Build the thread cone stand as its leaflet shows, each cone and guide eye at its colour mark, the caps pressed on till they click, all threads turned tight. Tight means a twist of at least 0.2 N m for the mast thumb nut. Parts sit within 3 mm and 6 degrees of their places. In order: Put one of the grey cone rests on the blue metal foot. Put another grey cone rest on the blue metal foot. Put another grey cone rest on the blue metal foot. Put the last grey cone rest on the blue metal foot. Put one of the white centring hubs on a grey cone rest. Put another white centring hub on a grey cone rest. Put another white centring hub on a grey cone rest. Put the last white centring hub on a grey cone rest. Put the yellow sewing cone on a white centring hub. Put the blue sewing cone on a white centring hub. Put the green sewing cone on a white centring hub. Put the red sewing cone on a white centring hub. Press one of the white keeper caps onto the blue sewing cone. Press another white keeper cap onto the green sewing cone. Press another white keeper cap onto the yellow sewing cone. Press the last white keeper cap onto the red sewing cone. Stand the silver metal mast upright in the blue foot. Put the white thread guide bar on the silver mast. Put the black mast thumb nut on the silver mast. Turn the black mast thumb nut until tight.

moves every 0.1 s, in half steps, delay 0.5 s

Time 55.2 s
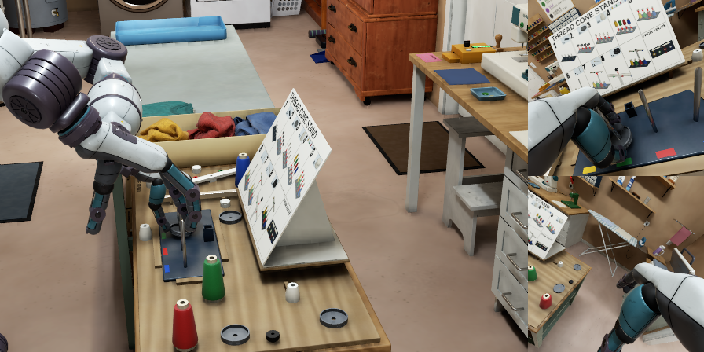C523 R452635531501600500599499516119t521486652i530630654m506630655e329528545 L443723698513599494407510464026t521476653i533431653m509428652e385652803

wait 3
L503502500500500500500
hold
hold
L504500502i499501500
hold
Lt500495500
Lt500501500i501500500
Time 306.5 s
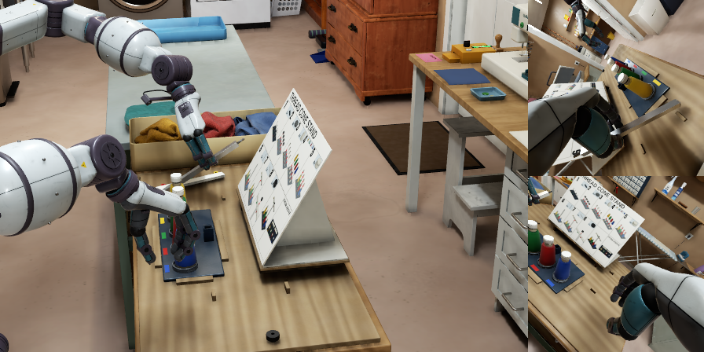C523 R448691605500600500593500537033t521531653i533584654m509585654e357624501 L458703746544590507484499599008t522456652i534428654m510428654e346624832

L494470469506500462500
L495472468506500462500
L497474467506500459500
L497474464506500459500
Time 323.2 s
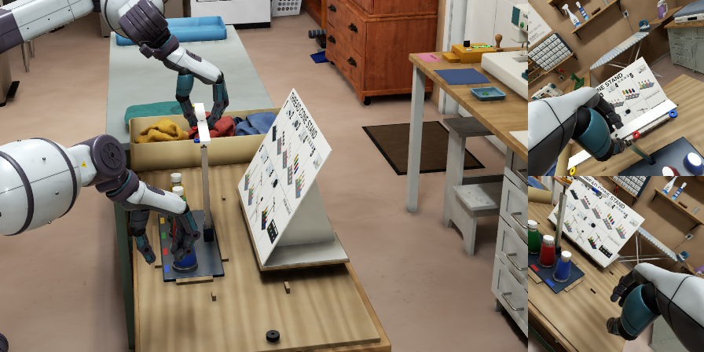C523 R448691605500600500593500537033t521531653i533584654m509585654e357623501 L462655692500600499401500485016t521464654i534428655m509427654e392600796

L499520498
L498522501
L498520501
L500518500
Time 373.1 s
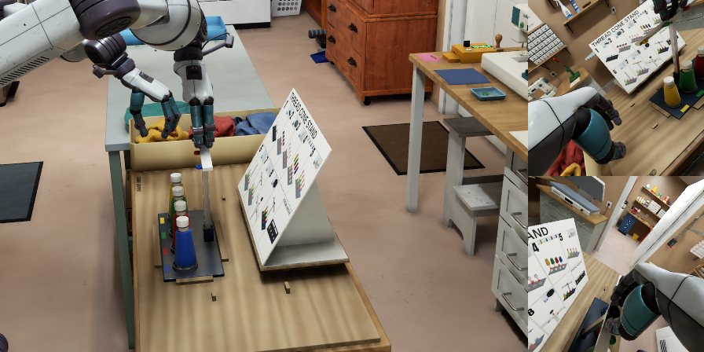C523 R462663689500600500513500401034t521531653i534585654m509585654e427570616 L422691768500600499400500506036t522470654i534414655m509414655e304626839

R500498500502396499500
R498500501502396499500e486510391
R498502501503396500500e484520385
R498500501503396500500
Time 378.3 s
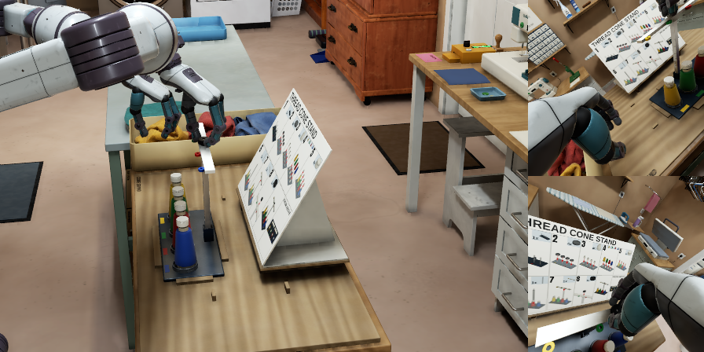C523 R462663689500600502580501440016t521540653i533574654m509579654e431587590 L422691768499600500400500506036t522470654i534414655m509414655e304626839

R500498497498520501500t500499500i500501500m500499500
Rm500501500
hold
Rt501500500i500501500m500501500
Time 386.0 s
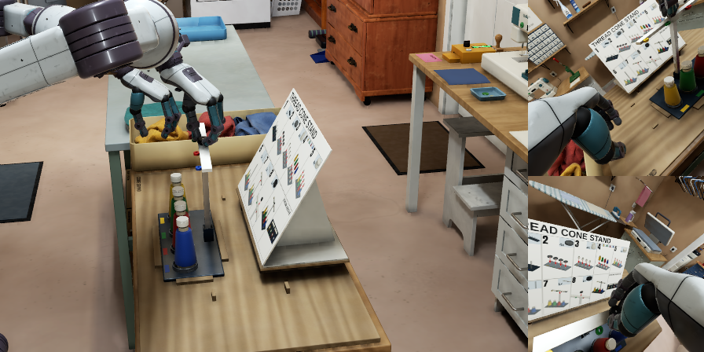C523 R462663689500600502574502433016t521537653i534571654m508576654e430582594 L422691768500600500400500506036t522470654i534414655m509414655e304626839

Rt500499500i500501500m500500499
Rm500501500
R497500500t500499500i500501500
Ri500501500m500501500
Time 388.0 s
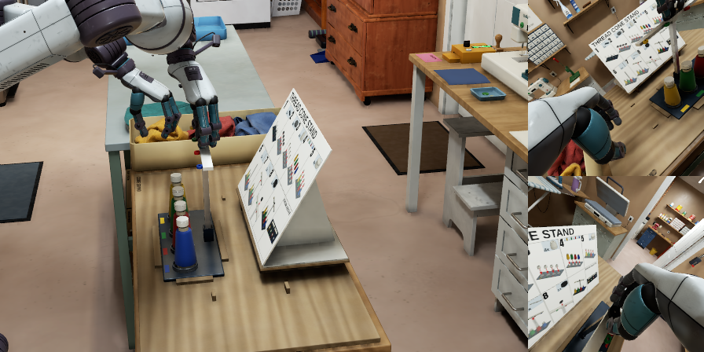C523 R462663689500600500544500410034t521531654i534584655m509585654e428572611 L422691768500600499400500506036t522470654i534414655m509414655e304626839

R500500500503398500500
R498502501506402501500e481542388
R498500501506404501500e478538400
R499500498504414502500e478522426
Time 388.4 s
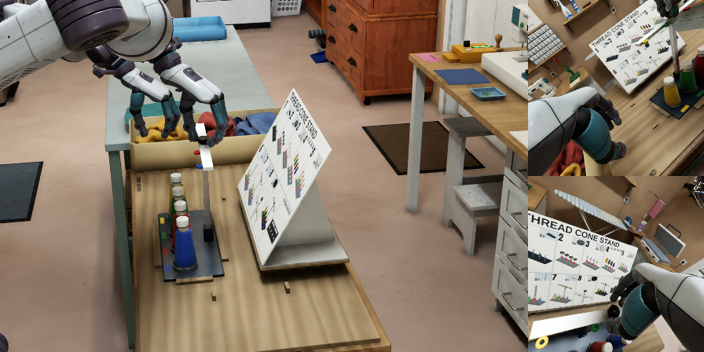C523 R462663690500600499592500461034t521531654i534584655m509585654e425570596 L422691768500600499400500506036t522470654i534414655m509414655e304627839

R499500498503424500500
R501496502504430499500e491530456
R501500502504434502500
R503500500502438503500
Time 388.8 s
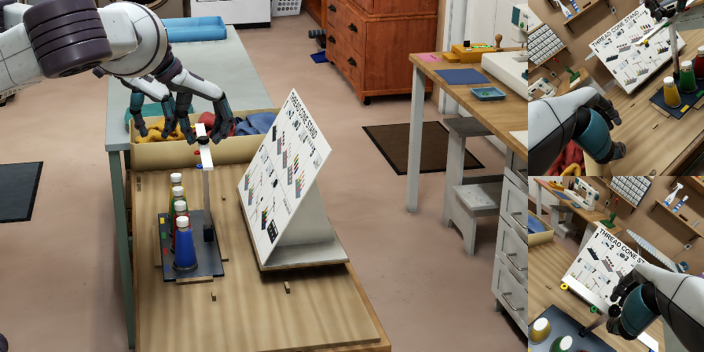C523 R462663690500600499594500533034t521531654i534584655m509585654e421576574 L422691767500600499400500506036t522470654i534414655m509414655e304626839

R503500500502438503500e522594476
R501500502502436503500
R500504497501434502500
R500500500501432502500t500503500i499499500
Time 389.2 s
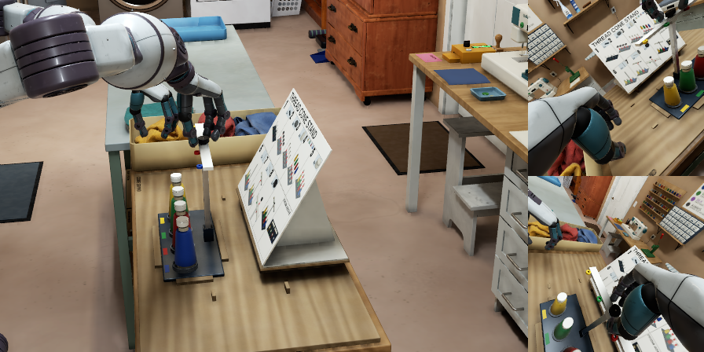C523 R462663690502600499562500578034t521531654i534584655m509585654e418581562 L422691768500600499400500506036t522470654i534414655m509414655e304626839

R498502501500426503500t500506500i499496500m500497500
R498502501500418503500t500507500i500495500m500496500e534560547
R500502500500418503500t500506500i500495500m500496500
R501500502500432503500t500505500i500495500m500496500e529530556
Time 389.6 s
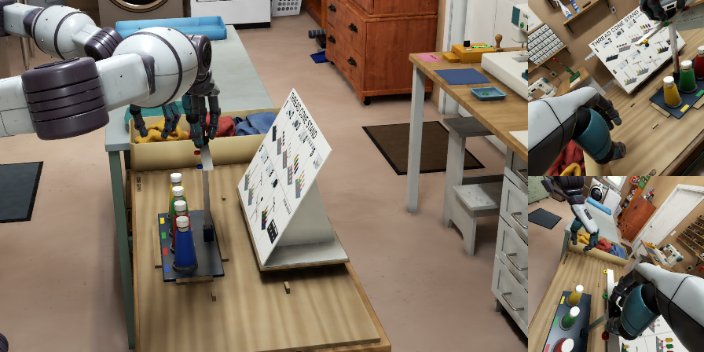C523 R462663690501600500521500598034t521531654i534584655m509585654e421596558 L422691767500600499400500506036t522470654i534414655m509414655e304627839

R500502503500452503500t500505500i500495500m500496500
Rt500501500i500494500m501500500
R497498500498494501500t500502499i500499500m501500500
R499500498t500507498i499498499m500497499
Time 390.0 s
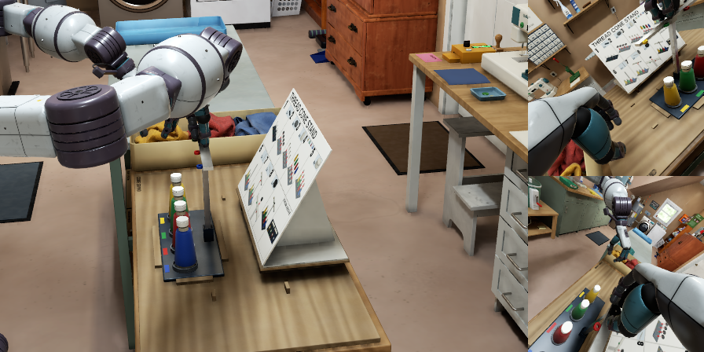C523 R462663690502600501465500594024t521536654i534580655m509582654e427610563 L422691768500600500400500506036t522470654i534414655m509414655e304626839

Rt501511497i499498498m499495498
Ri499497498
Ri500496499m500495498
R500498500498502501500
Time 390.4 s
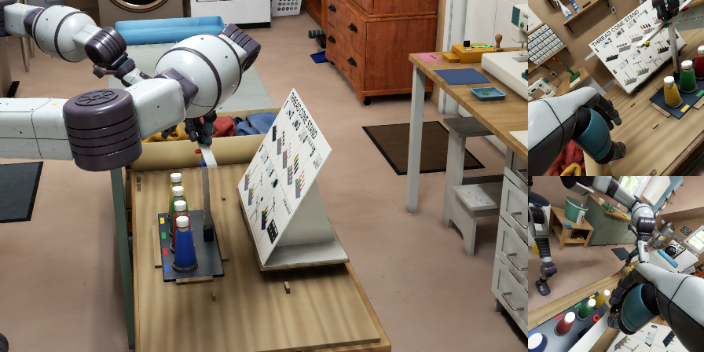C523 R462663690501600501441499580019t522539654i534575655m509580655e432614571 L422691768500600499400500506036t522470654i534414655m509414655e304627839

R500498500500514500500t500509498
R500500500500532500500e487482474
R499500498500556500500m500494498
R500500497500572500500t501511497i499497499m500493498
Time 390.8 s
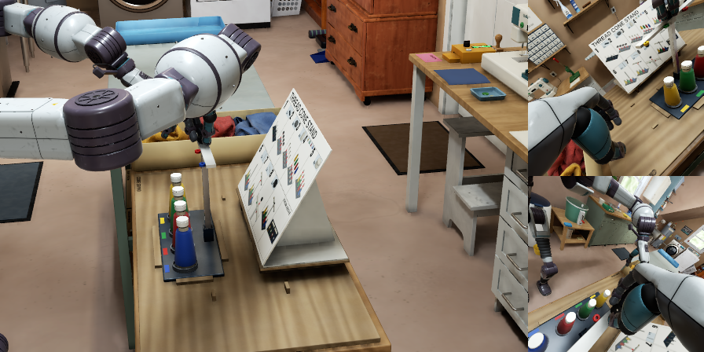C523 R462663690500600501440500580017t522541653i533575654m508580654e432614572 L422691768500600499400500506036t522470654i534414655m509414655e304627839

R499500498502578499500t502512497e467456445
R500500500502576499500t502513496i499496499m499492498
R500500500502574499500e469434471
R503500500502570499500t502513496
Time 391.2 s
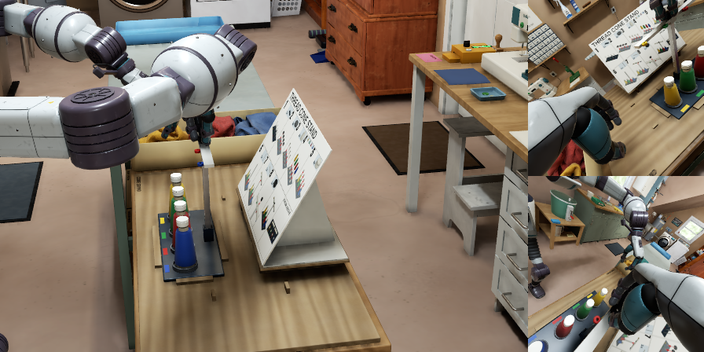C523 R462663690500600500454500589016t521541653i534574654m509580654e431613569 L422691768500600499400500506036t522470654i534414655m509414655e304627839

R502500499502568499500
R499500498502566499500
R499500498502566499500
R502500499499566498500e506496511
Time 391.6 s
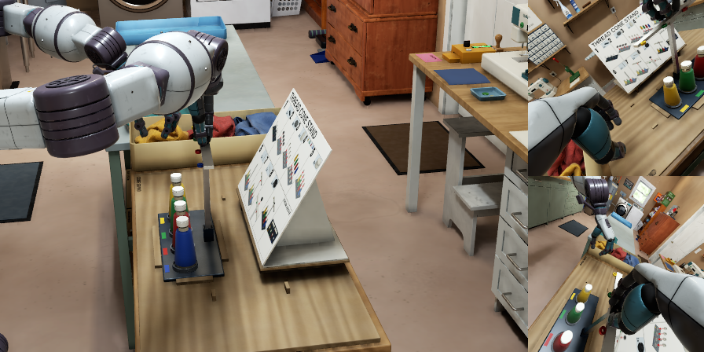C523 R462663690500600499508501600016t521541653i534574654m509580655e424604560 L422691767500600499400500506036t522470654i534414655m509414655e304627839

R503500500499568498500
R503502500499576498500
R502500499499584498500m500491497
R500500500497592500500e523466578
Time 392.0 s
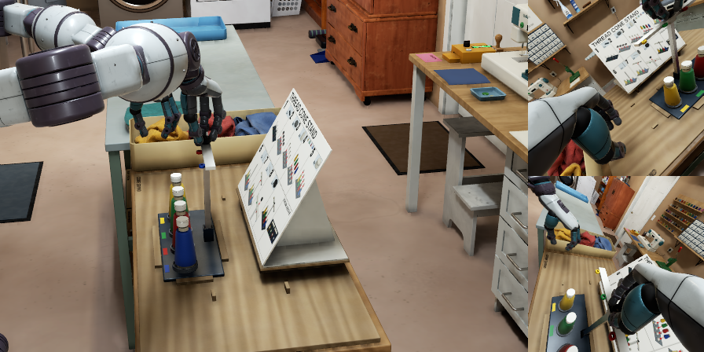C523 R462663690500600500554500584015t521541653i534574654m509580655e420591558 L422691768500600499400500506036t522470654i534414655m509414655e304627839

R500500500497598500500
R502500499497604500500e526466612
R502502499497606500500
R500500497494606499500e521480615
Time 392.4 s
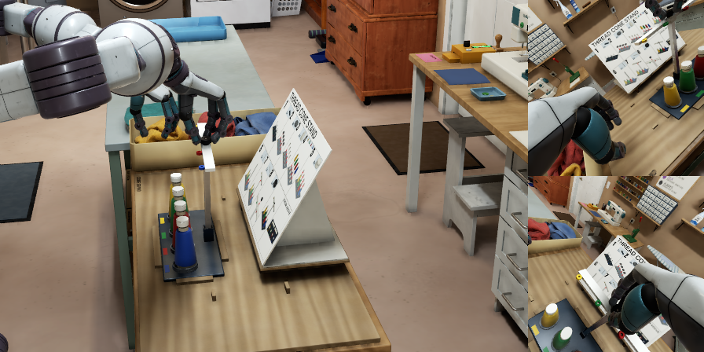C523 R462663690500600501589500546015t522542653i534574654m509580655e422589563 L422691767500600499400500506036t522470654i534414655m509414655e304626839

R499502498494604499500e513476614
R499502498496604501500e498456611
R499500498496602501500e485442611
R498500497496592501500t507513497i500501500m499490496e485456591
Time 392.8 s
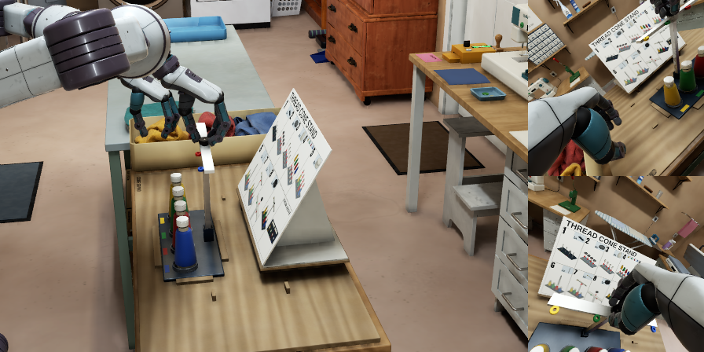C523 R463663690500600502597501476014t521542653i533572654m509580655e427583580 L422691768500600500400500506036t522470654i534414655m509414655e304626839

R499500498497574502500m499488495
R500500497498548501500t504507499m500494498
R502500499498522501500t496498500m500500501
Rm500501500
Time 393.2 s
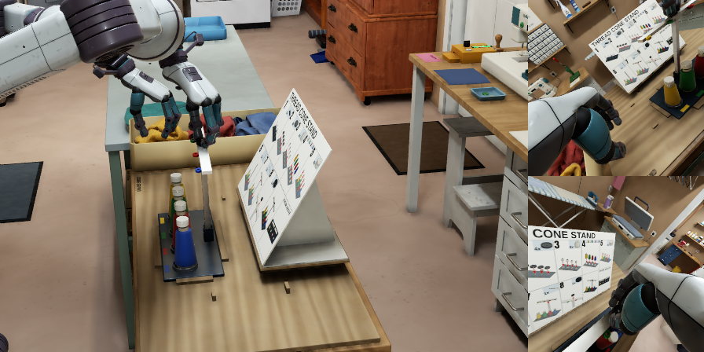C523 R462663690501600502554501416015t517541653i533571653m510581655e429577602 L422691768500600500400500506036t522470654i534414655m509414655e304627839

Rt497498500i500501500m500501500
Rt498498499m500501499
Ri500502500m500502500
Rt499494500i500506501m500505500
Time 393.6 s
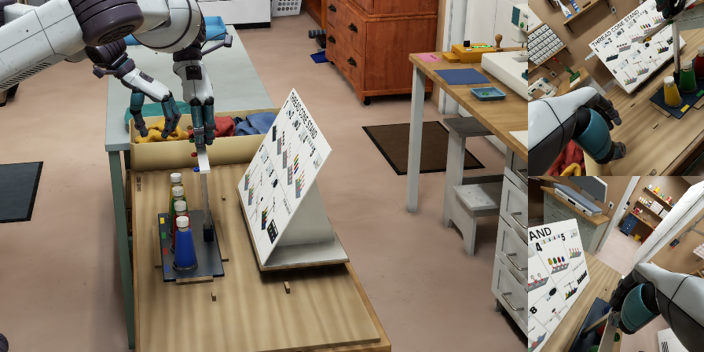C523 R462663689501600501512501401014t521542653i533572653m510581655e428573614 L422691768500600499400500506036t522470654i534414655m509414655e304627839

R500500497t502492501i500510501m500506500
Ri500510501m500503500
Rt503496500m500500499
Rt502499500m500497499
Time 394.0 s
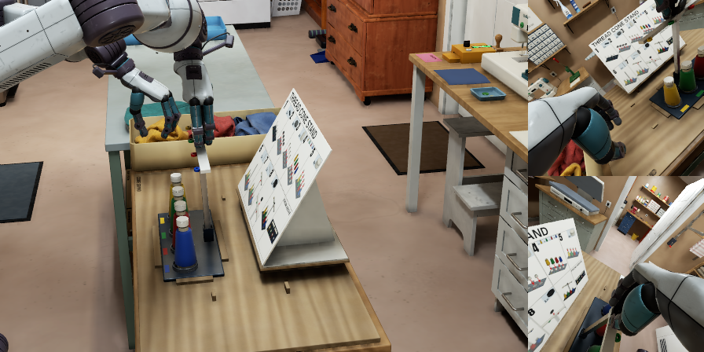C523 R462663689500600500511500401018t518539653i533572653m509583655e428573615 L422691768500600499400500506036t522470654i534414655m509414655e304627839

hold
R500500500500490500500t501500500
R500500500500474500500e495490491
R500500500500454500500
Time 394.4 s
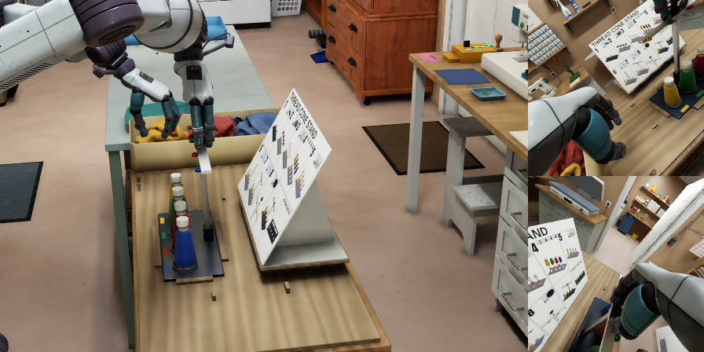C523 R462663689500600500511500401033t519532653i533582655m509588655e428573615 L422691767500600499400500506036t522470654i534414655m509414655e304627839

R500500500500434500500e490482465
R500500500500418500500
R501498502502406499500e488486426
R501500502502398499500
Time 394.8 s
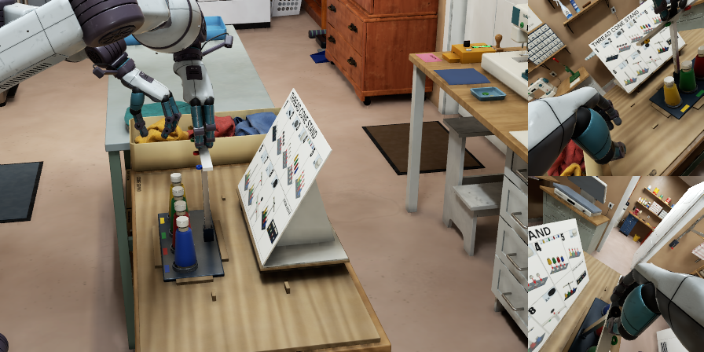C523 R462663689500600500516500401033t521531653i533584655m509586654e428573615 L422691768500600499400500506036t522470654i534414655m509414655e304627839

R500500500502396499500e484502395
R497502500503396500500
R498498501503396500500e480524381
R498498501503398500500e480532386
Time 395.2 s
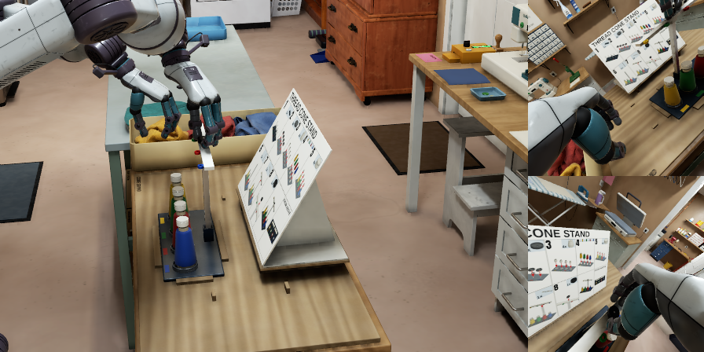C523 R462663689500600499562500422033t521531653i533584655m509586654e426570608 L422691768500600499400500506036t522470654i534414655m509414655e304627839

R498500501504402499500e480540394
R500500500506408501500e478532410
R500500500504420502500e481524434
R501498502504428502500e487524451
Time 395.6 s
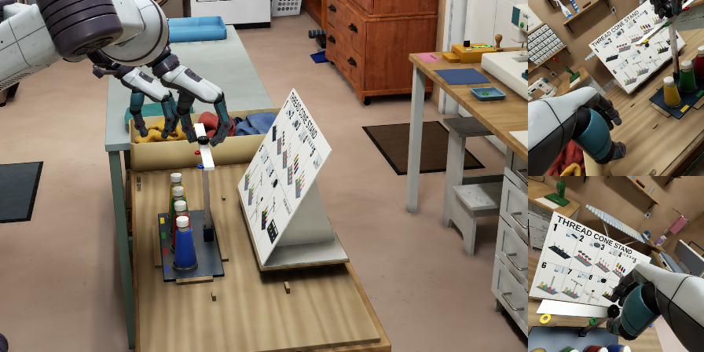C523 R462663690500600499599500486033t521531653i533584655m509586654e423571588 L422691768500600499400500506036t522470654i534414655m509414655e304626839

R501500502504434502500
R500500500503436500500
R500502500503438500500e512564473
R500502500501440502500e522592476
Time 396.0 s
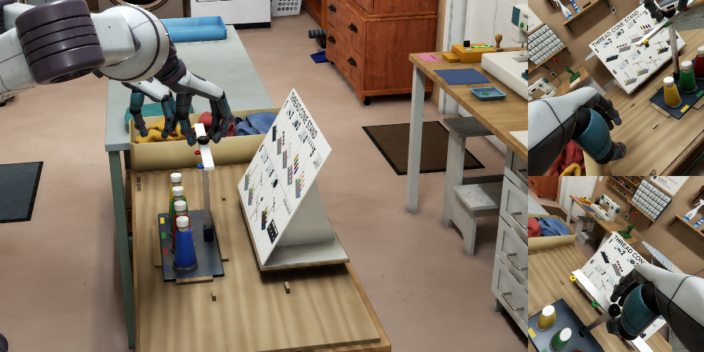C523 R462663690501600499585500552033t521531653i533584655m509586654e419577569 L422691767500600499400500506036t522470654i534414655m509414655e304626839

R502502499502438503500
R502502499502434503500
R501500502501430502500t500501500i500499500m500499500
R498500504500424503500t500505500i500495500m500496500
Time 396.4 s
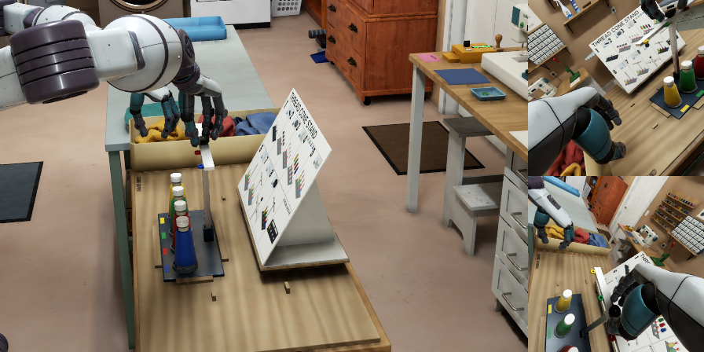C523 R462663690501600499551500586033t521531653i533584655m509586654e418583561 L422691768500600499400500506036t522470654i534414655m509414655e304626839

R498502501500416503500m500495500e535554551
R498502501500420503500t500505500i500495500m500495500
R498500501498434501500t500504500i500495500m500495500
R498500501498458501500t500504500i500495500m500495500
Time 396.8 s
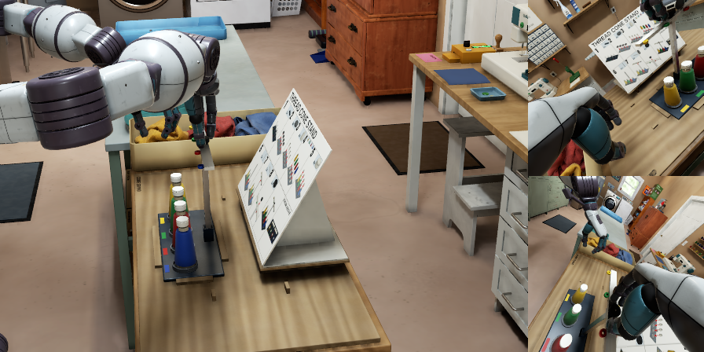C523 R462663690501600500506500600033t521531653i533584655m509586654e423600558 L422691767500600500400500506036t522470654i534414655m509414655e304626839

R500500500498482501500t500504500i500495500m500495500
R500500500t500499500i500494500m500501500
Rt500503499i500498499m499498499
R498502501498500501500t501509497i500497498m499496498
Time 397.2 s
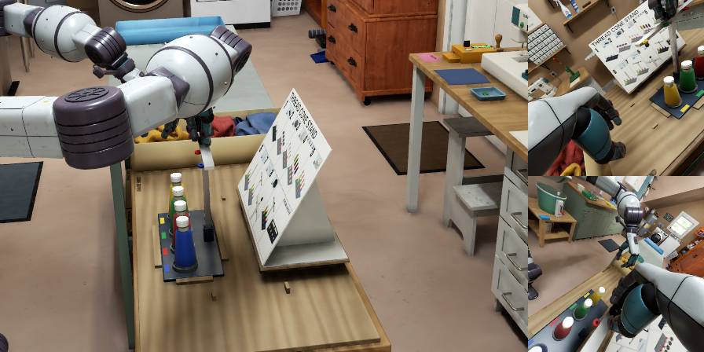C523 R462663690501600501452500588023t521536653i533579655m509580654e429611567 L422691768500600500400500506036t522470654i534414655m509414655e304626839

Rt501512497m499495498
R500500500t501510498
R500500500500502500500i499496499
R500500500500516500500t500508498e492490483
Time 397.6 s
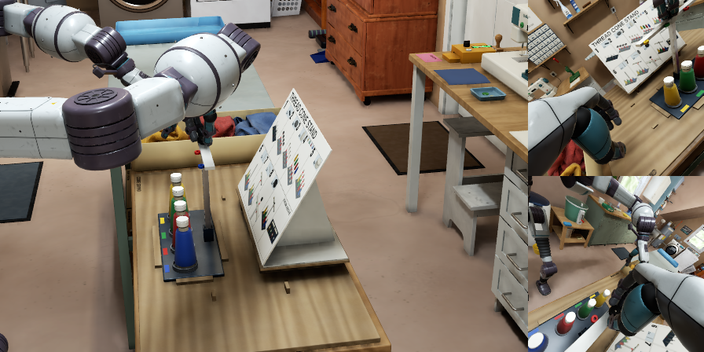C523 R462663690501600501441500581019t521536654i534574655m509578655e431614572 L422691767500600499400500506036t522470654i534414655m509414655e304626839

R500500500500536500500
R502500499500558500500t500509498e477472454
R502500499500572500500
R502500499502578499500t504511497m500494498
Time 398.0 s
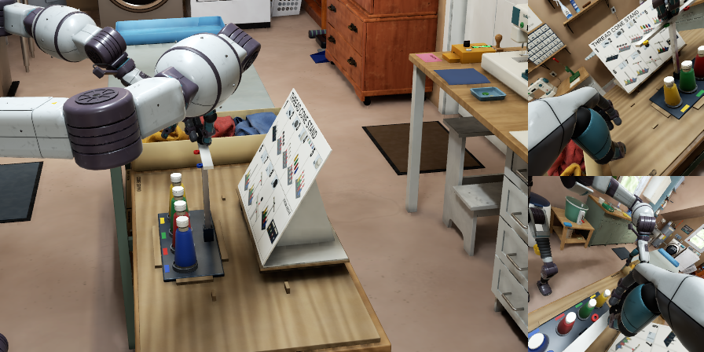C523 R462663690500600500441500581017t522539653i534574654m508577654e432614572 L422691768500600499400500506036t522470654i534414655m509414655e304626839

R500500500503578500500t506512497i499496499m500493498e467444457
R500500500503574500500t505512497m500491497
R500498500502570499500i500499500
R502500499500566497500m499489496
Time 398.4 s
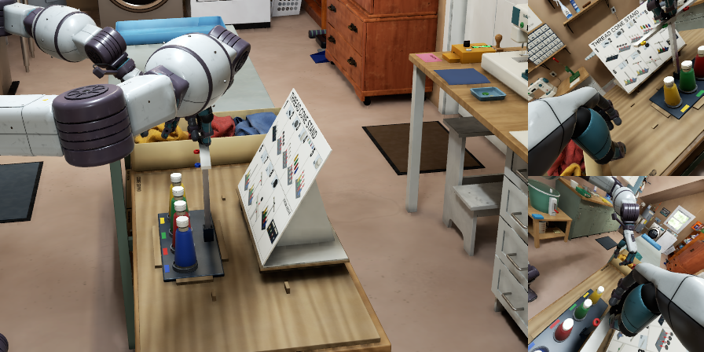C523 R462663690500600499468501595016t518539653i534573654m508578654e429610567 L422691768500600499400500506036t522470654i534414655m509414655e304626839

R500500500500494500500
R500500500
hold
hold
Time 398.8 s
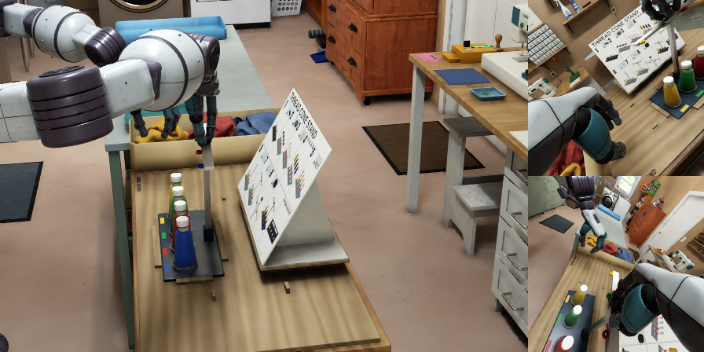C523 R462663690499600500522501598015t519539653i533570653m509580655e423599559 L422691768500600499400500506036t522470654i534414655m509414655e304627839

hold
hold
R501500502500502500500t503521494i498494498m500488495
R503500500500510500500t504531488i497489495m499483492
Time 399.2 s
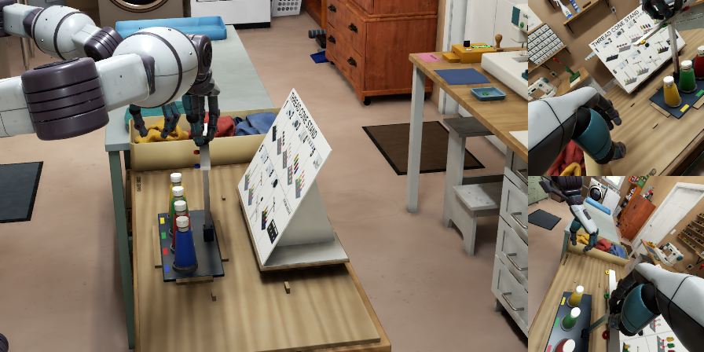C523 R462663690499600500526501597016t521539653i534572654m509578655e422596558 L422691768500600499400500506036t522470654i534414655m509414655e304627839

R502500499500520500500t504531488i497488495m499482492
R500500500500524500500
R498500501500524500500t506530488i498489496
R500500500500524500500m500481491
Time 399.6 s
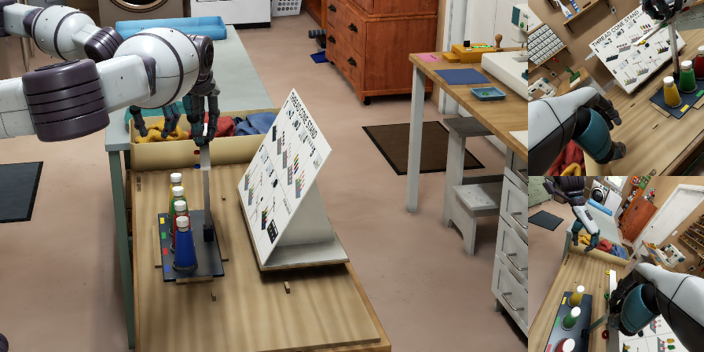C523 R462663690499600500526501597015t522539653i534572654m509578655e422597558 L422691768500600499400500506036t522470654i534414655m509414655e304627839

R502500499499524498500e492472503
R502500499499524498500
R501500502500524500500
R500500500500524500500i499494498m498480491
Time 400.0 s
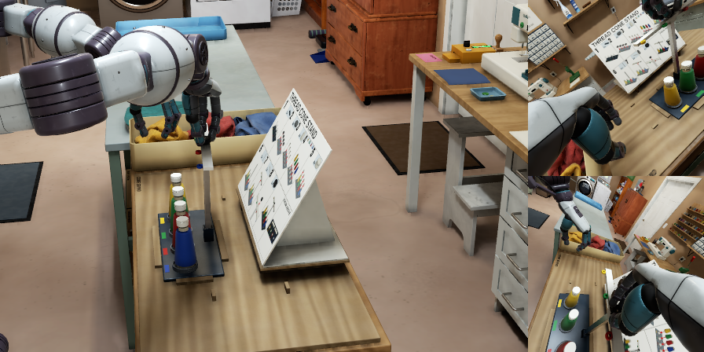C523 R462663690499600500538501592014t519541653i533570653m508579655e421594558 L422691767500600499400500506036t522470654i534414655m509414655e304627839

R500500500500524500500t503525491i499497499m498481492
R500500500498524501500t503527489i499496498m498479491e497474512
R500500500497524500500
R500500500497524500500t504528489m499479490
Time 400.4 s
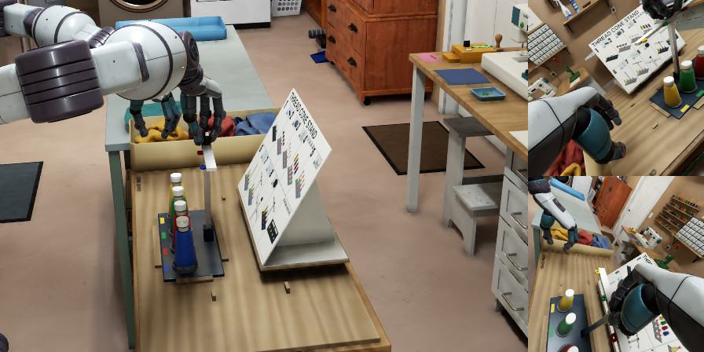C523 R462663690499600500554500584010t523543652i532567652m509579655e420590559 L422691768500600499400500506036t522470654i534414655m509414655e304627839

R502500499500524500500i500498499
R503500498500520500500
R502500499499514498500
R502500499497510500500
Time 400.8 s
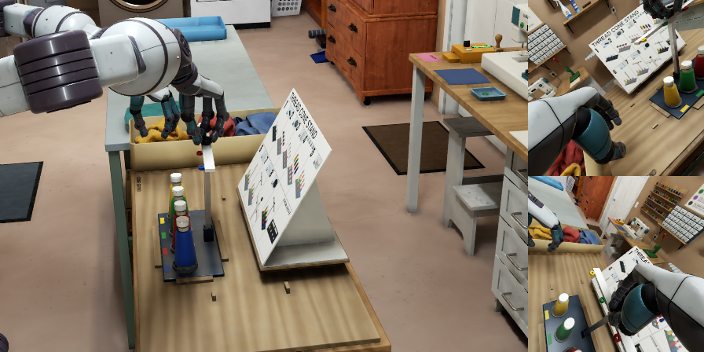C523 R462663690499600500567501574010t521543652i532566652m508580655e419586560 L422691767500600499400500506036t522470654i534414655m509414655e304627839

R500500500498508501500i500499500m499477489
R502500499500510500500
R502500499500510500500
R502500499500510500500
